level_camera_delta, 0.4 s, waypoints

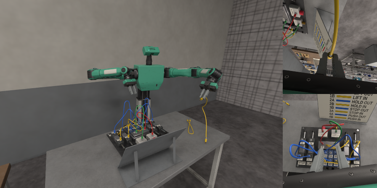R -62 312 1071, 35 84 -42, -70 -6 -71, 28. L 439 286 894, -53 74 -42, 61 -1 -79, 12. Base. Camera 706, 0 29 96, 100 -1 0

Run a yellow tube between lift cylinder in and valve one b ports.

R500500500 L433482509505506493488 B500500500
